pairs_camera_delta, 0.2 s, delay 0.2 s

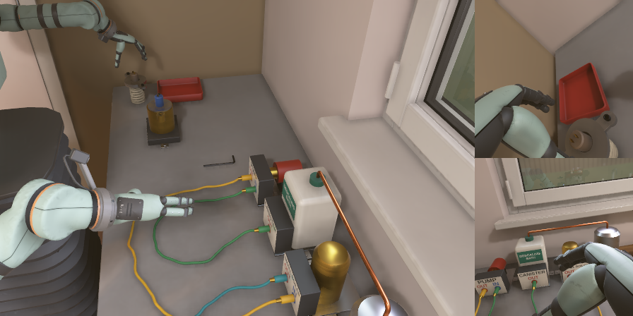R -132 74 709, 21 0 98, 97 15 -20, 81, tips 13 -10 103, 18 89 104, 3 90 105. L -358 -326 1332, 0 77 63, -79 39 -48, 81, tips 12 11 103, 20 -90 104, 5 -90 106. Base. Camera 751, 1 -78 -63

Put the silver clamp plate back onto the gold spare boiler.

R: position x=+0 y=+0 z=+0 | L: position x=-3 y=+12 z=+13 rotation rx=-0.4 ry=-1.6 rz=-0.6 thumb thumb_x=+0 thumb_y=+0 thumb_z=+0 index index_x=+0 index_y=+0 index_z=+0 middle middle_x=+0 middle_y=+0 middle_z=-1 | base forward=+0 left=+0 turn_left=+0.0
